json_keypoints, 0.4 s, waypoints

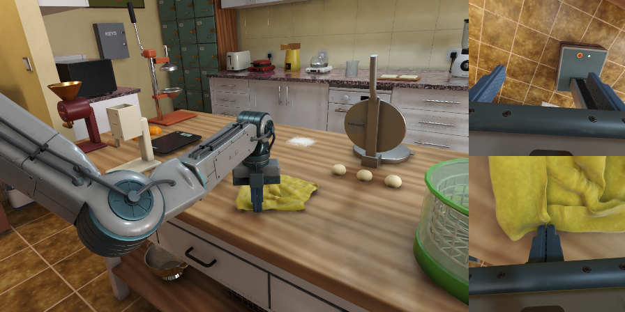R 518 -606 15, 0 0 -100, 35 -94 0, 0. L 451 378 336, 0 0 -100, 0 -100 0, 110. Camera -95 -826 427, 84 38 -38, 38 -92 -6
{"right": {"points": [517.5, -605.6, 134.9, 514.3, -596.3, 14.9, 521.3, -615.3, 14.9]}, "left": {"points": [450.5, 377.8, 455.8, 450.6, 312.9, 335.7, 450.5, 442.9, 335.8]}}

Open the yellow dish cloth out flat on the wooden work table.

{"right": {"points": [515.9, -594.7, 175.0, 512.2, -584.1, 55.1, 519.2, -603.9, 55.0]}, "left": {"points": [450.7, 377.7, 455.8, 450.5, 312.9, 335.7, 450.6, 442.9, 335.9]}}
